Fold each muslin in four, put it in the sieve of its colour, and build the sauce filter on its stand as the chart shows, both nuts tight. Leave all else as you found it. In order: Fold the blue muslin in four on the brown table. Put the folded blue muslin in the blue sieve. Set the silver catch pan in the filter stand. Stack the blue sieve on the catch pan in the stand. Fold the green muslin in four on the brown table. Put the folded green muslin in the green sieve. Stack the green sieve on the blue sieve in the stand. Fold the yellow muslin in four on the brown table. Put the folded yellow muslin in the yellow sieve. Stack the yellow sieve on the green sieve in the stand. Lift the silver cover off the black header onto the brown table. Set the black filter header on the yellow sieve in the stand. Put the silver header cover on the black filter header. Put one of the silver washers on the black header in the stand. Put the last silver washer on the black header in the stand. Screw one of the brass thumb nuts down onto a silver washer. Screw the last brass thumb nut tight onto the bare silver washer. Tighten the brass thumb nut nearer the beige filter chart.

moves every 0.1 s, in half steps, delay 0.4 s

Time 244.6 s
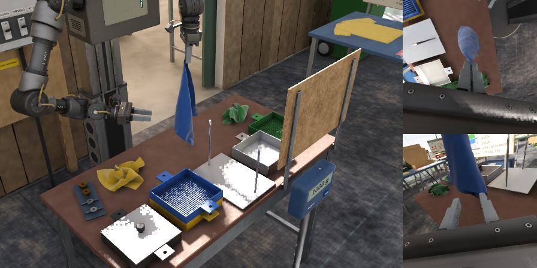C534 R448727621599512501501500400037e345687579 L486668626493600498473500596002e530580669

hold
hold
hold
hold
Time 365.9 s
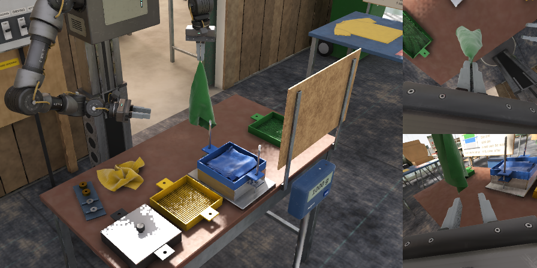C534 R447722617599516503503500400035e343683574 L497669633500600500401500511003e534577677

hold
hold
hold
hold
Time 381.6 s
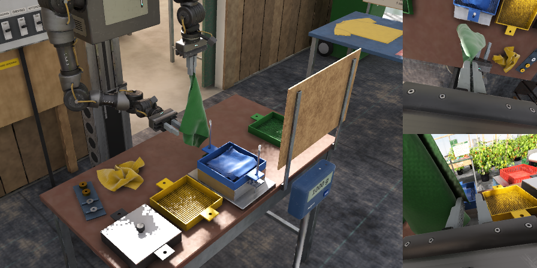C534 R481721582571507430430499429023e373704621 L490667596500600501429501430003e514589650

R504498502500494500500
hold
hold
hold
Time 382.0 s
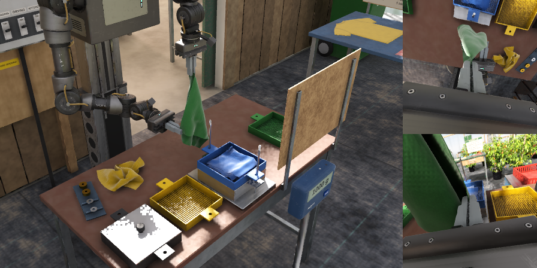C534 R482720582580507440440500420002e368703612 L490667596500600501429501430003e514589650

hold
hold
hold
hold
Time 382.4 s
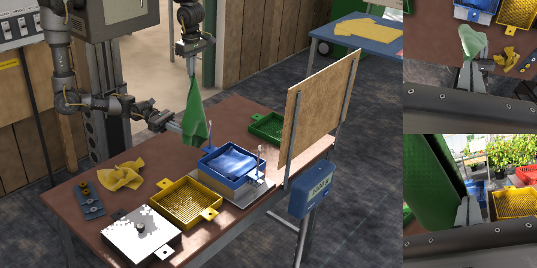C534 R482720582581507441441500419002e367703611 L490667596500600501429501430003e514589650

hold
hold
hold
hold
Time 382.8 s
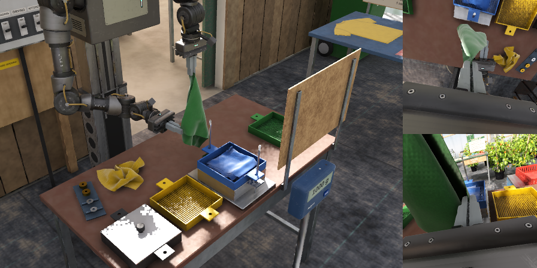C534 R482720582581507441441500419002e367703611 L490667596500600501429501430003e514589650

hold
hold
hold
hold
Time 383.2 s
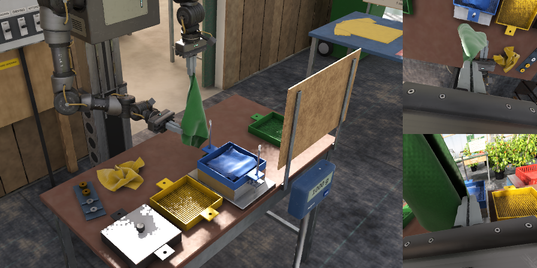C534 R482720582581507441441500419002e367703611 L490667596500600501429501430003e514589650

R493498501501496504500 L500500508500504500500
R489496503504490510500 L502500517500510500500e514490514
R479494504508484517500 L506502527500518500500e519478523
R473492506511478520500 L508504534500524500500e521468527
R470490509511476523500 L509504538500526500500e522466532
R471488511511474523500 L509504538500526500500e521468530
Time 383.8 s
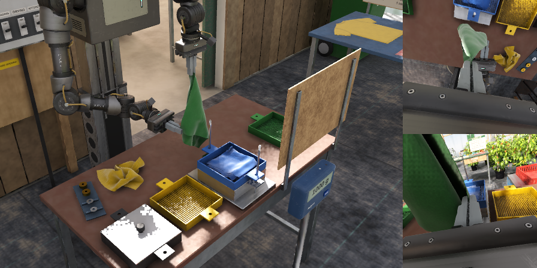C534 R481720582581509442442499418002e366703610 L490667597500600501427501431003e514589650

R474488511511474523500 L510506537499526501500e518470530
R476486512511474523500 L509506538499528501500
R476486515511474523500 L509508541501528501500
R478486518511474523500 L508506540501528501500
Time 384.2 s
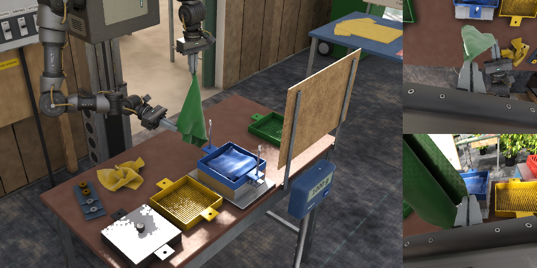C534 R476719584586524456455498411002e357699600 L491668604500600500418500443003e518584655

R480486519507476524500 L506508538500528500500
R481484521502476526500 L506510538500528500500
R483482522499474525500 L506512541500528500500
R483480519499474525500 L505512543500528500500
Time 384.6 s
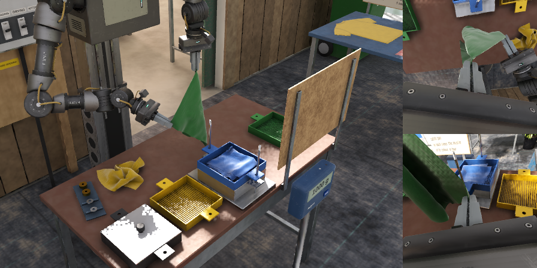C534 R471716586587540473471499404002e350692586 L493669611500600500408500460003e522580661

R483478519501474527500 L505512543500530500500
R481480521501474527500 L505514543500528500500
R481480518501474527500 L505514543501528501500e516498523
R480480519501476527500 L503514544501528501500
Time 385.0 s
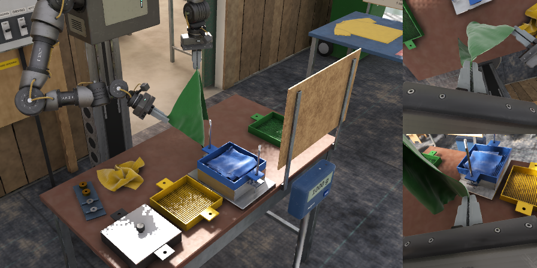C534 R467713591583555487487496401002e349683572 L494671619500600500402500478003e527580665

R480478519502476528500 L502514542500530500500
R480480519502476528500 L499516542500530500500
R480480519501474530500 L499516540500528500500
R480480519499474528500 L498514538500528500500
